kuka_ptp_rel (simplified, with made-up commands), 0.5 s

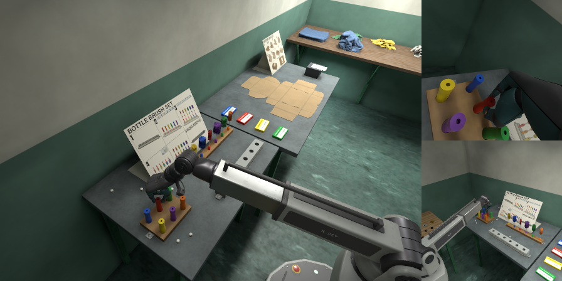R joints -14 95 195 15 -62 -25, 784 235 85, 0 0 -100, 81 58 -1, 3, tips 15 31 122, 16 63 122, 6 35 84, -8 31 75, -18 31 67. Torso joints 503. Base. Camera 353 583 874, 39 -64 -66, -82 -57 6

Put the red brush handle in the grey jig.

PTP_REL {A1 1.23, A2 6.30, A3 -2.0, A4 -0.02, A5 -6.40, A6 0.48}
GRIP(0.0)
SET_thumb({thumb_x 0.5, thumb_y 1.8, thumb_z 0.3})
SET_index({index_x 0.1, index_y -2.4, index_z -0.9})
SET_middle({middle_x 0.7, middle_y -2.4, middle_z -6.8})
SET_ring({ring_x 0.4, ring_y -1.8, ring_z -5.8})
SET_little({little_x 0.8, little_y -1.0, little_z -7.2})
